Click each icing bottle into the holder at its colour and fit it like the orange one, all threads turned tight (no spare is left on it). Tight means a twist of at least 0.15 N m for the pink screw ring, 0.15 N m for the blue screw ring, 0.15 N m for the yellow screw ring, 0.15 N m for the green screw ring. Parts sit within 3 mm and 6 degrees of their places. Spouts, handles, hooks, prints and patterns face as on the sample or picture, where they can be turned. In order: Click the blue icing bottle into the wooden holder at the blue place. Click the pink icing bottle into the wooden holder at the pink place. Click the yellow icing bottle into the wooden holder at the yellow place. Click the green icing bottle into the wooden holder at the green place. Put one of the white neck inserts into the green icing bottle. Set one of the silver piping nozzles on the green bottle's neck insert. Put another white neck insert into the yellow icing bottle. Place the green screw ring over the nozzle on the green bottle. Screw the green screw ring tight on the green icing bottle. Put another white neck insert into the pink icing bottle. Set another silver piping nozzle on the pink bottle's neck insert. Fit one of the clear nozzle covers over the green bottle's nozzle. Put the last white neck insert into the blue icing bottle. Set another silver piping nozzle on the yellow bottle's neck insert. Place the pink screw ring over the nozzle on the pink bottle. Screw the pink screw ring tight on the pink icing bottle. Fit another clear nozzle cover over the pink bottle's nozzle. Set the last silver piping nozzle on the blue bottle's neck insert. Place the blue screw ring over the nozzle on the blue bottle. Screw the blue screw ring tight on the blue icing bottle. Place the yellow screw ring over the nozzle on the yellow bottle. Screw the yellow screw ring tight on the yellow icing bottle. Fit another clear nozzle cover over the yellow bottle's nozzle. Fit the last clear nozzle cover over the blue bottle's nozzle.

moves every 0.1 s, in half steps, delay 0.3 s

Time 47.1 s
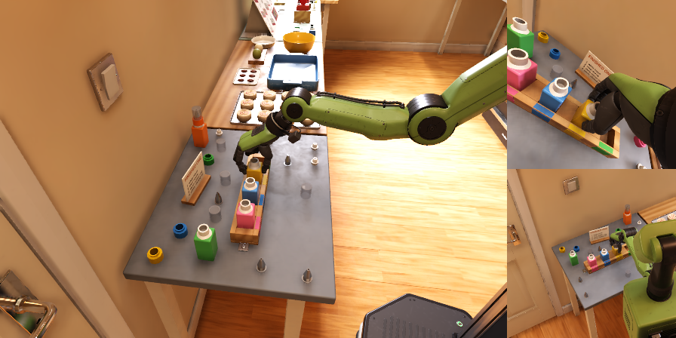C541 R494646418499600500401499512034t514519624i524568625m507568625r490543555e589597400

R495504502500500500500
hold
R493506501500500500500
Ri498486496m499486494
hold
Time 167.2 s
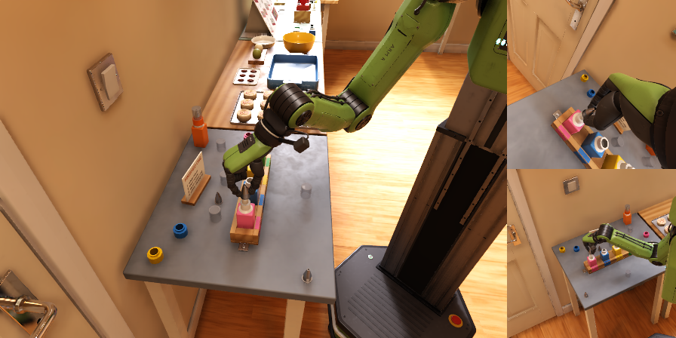C541 R489629380500600500402500481006t515531624i516558625m507545563r490543556e559611434

hold
R500502500
R500506500
R500510500500498500500
R500510500
R500510500
R501510498
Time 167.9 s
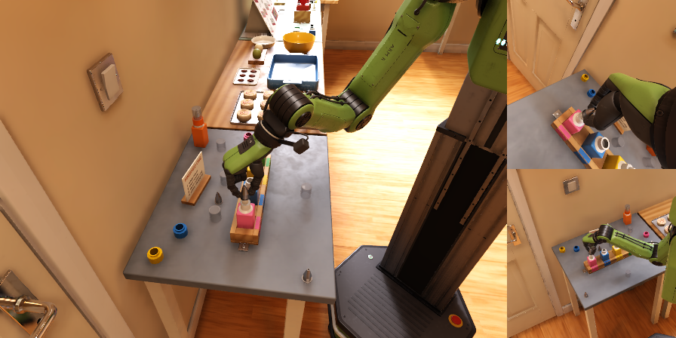C541 R488630380500600500402500481006t515531624i516558625m507545563r490543556e559611434

R501510498500498500500
R500510500
R500508500
R500504500
hold
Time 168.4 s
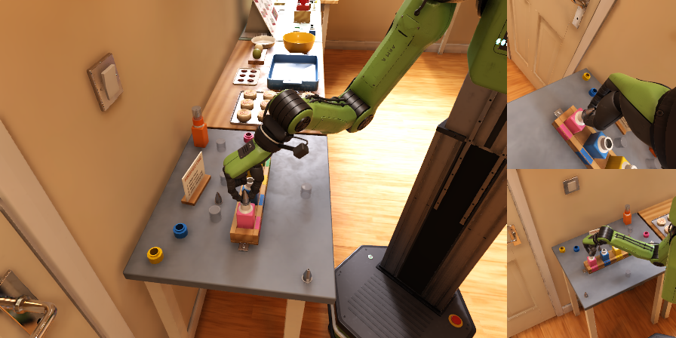C541 R488633380500600500402500480006t515531624i516558625m507545563r490543556e560612435

hold
Rt501507498i501493498
R500500500t501500500i500499500
Rt500499500i500501500
R500498500t500498500i500503500
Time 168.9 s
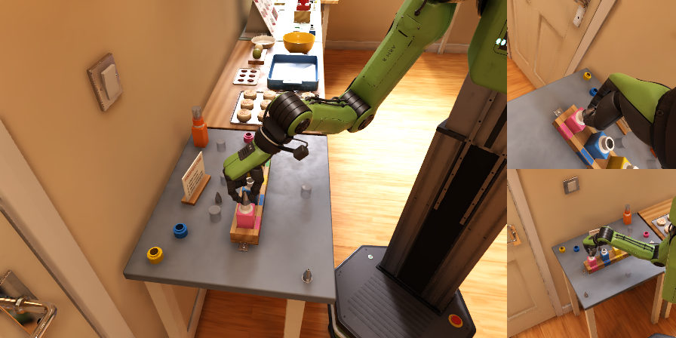C541 R488634380500600500402500479006t515530624i516558625m507545563r490543556e560612435

R500488500t500497500i500504500
R500476500500502500500t500492500i499511500m500500502r500499502
R500460500500504500500t500485500i499517500m500498506r500498506
R498450504500508500500t500487500i500516500m500499504r500498508
R491464524500516500500i500510500m499499507
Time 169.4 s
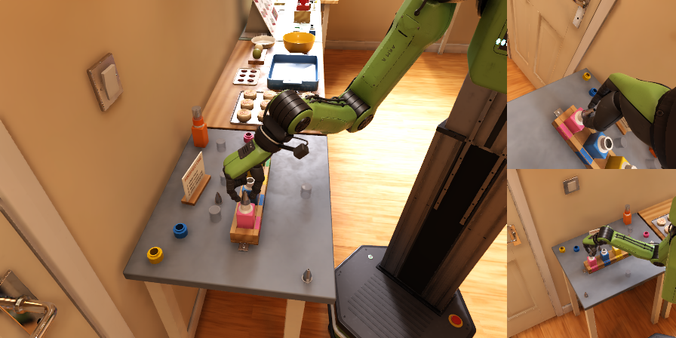C541 R489631380500600500402500480015t515525624i515565626m507545563r490543556e559612435

R482488547501526498500m499500506r500499504
R479510561501534498500
R478520569501536498500m500500503r500500502
R477526571501536498500
R476528568501538498500
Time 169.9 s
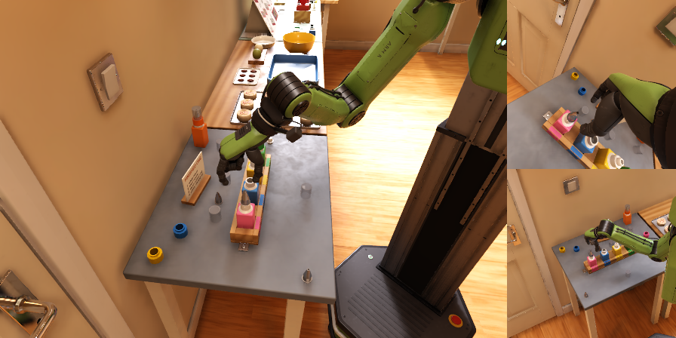C541 R486625387501600500400501495035t515512624i515581626m506543572r490540565e555609437

R476528568501538498500
R477530571502536501500
R477534571502536501500
R476538573501536503500
R476544573501534503500
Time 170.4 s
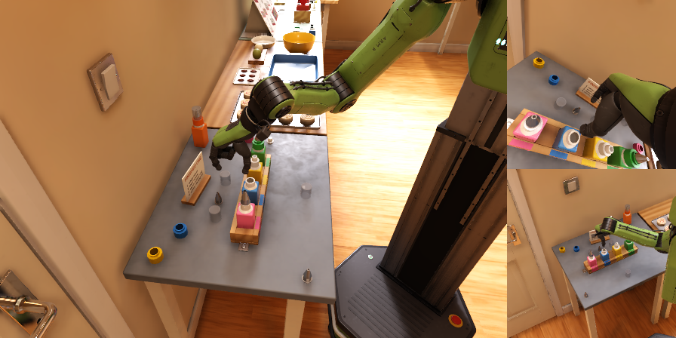C541 R480632405503600500405502530035t515512624i515581626m506543574r490540566e552605448

R479550567501528503500
R486550547501512503500
R493544528501498503500
R497528512499494502500
R499514502500496500500
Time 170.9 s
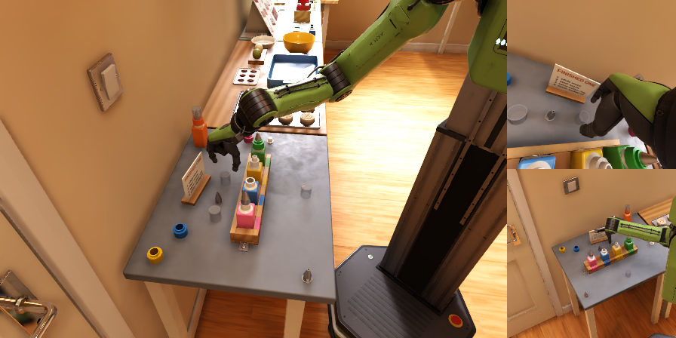C541 R474646424501600500417501556035t515512624i515581626m506543574r490540566e552602458

R501504498
hold
hold
R500500500
R500500500
hold
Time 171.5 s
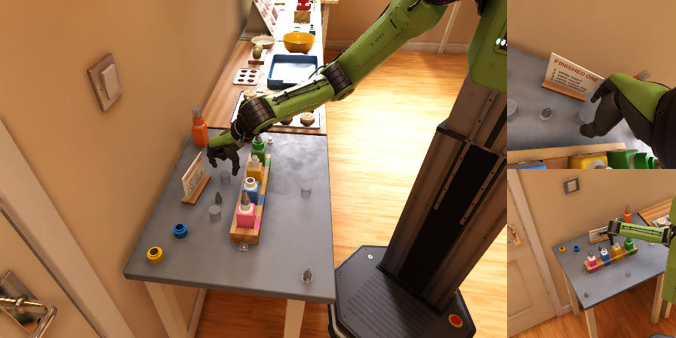C541 R473650425500600500415500553035t515512624i515581626m506543574r490540566e553602459

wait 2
R500510500500494500500t500505500i500496500
R500522500500490500500i500495500
R500534500500486500500t500505500i500495500
R500538500500484500500t500504500i500494500
R500536500500484500500t500504500i500494500
R501528498499488502500t500504500i500494500
